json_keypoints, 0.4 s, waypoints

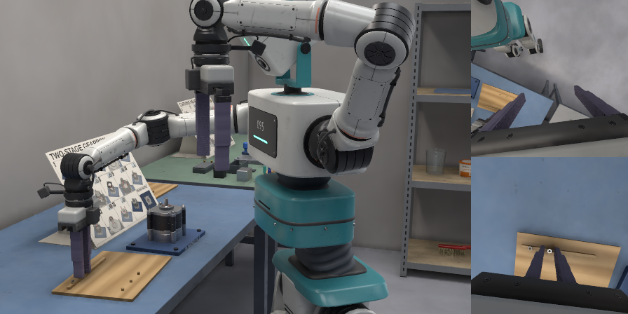R 564 -115 878, 0 0 -100, -49 -87 0, 25. L 337 284 1225, 0 0 -100, 0 100 0, 128. Base. Camera 610 1371 1450, -27 -94 -20, -96 28 0
{"right": {"points": [563.7, -115.5, 998.0, 574.8, -95.7, 878.0, 552.9, -135.2, 877.9]}, "left": {"points": [336.7, 284.3, 1345.1, 336.7, 358.2, 1225.0, 336.8, 210.2, 1225.1]}, "base": [0.0, 0.0, 0.000]}

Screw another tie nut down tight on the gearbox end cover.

{"right": {"points": [563.5, -115.1, 998.0, 568.6, -106.2, 878.0, 558.8, -123.8, 878.0]}, "left": {"points": [336.7, 284.3, 1345.1, 336.7, 358.3, 1225.0, 336.8, 210.3, 1225.1]}}
